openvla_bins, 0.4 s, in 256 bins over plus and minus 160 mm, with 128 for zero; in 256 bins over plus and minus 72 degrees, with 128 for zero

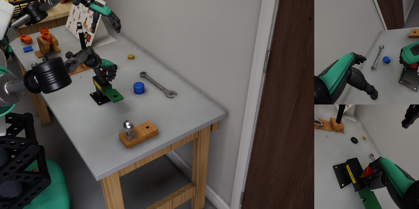R -242 -114 1512, 9 77 63, 37 -61 70, 0, tips 15 41 122, 21 57 124, 4 56 124, -12 55 122, -27 57 109. L -240 -347 1534, 4 80 60, -100 1 6, 96, tips 15 12 123, 21 -106 124, 4 -106 125, -13 -107 122, -28 -104 102. Base. Camera 946, -4 -79 -61

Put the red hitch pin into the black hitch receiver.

129 128 128 128 128 128 21 127 124 129 128 134 130 128 131 129 128 130 128 128 130 128 128 128 128 128 128 128 255 128 128 128 128 128 128 128 128 128 128 128 128 128 128 128 128 128 128
